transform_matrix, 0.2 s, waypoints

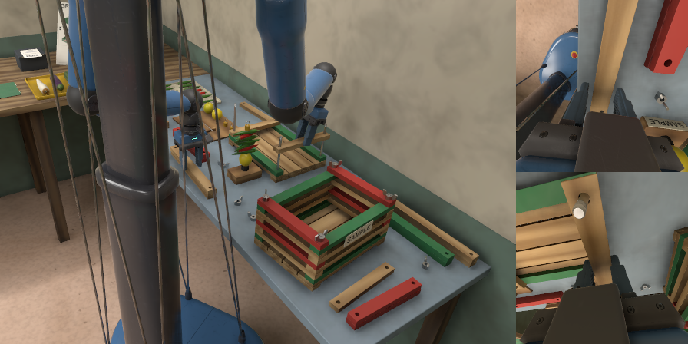R 491 -179 128, -19 11 -98, -50 -87 0, 29. L 287 127 41, 0 0 -100, 84 -54 0, 42. Base. Camera -766 -568 843, 77 33 -55, 43 -90 7
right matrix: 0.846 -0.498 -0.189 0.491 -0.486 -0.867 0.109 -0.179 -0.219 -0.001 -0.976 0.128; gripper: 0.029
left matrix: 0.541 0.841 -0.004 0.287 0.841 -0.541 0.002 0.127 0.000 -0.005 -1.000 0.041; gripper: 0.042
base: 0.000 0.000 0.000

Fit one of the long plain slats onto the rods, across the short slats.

right matrix: 0.847 -0.498 -0.186 0.491 -0.486 -0.867 0.109 -0.179 -0.216 -0.002 -0.976 0.096; gripper: 0.000
left matrix: 0.541 0.841 0.004 0.288 0.841 -0.541 -0.001 0.127 0.001 0.004 -1.000 0.033; gripper: 0.002
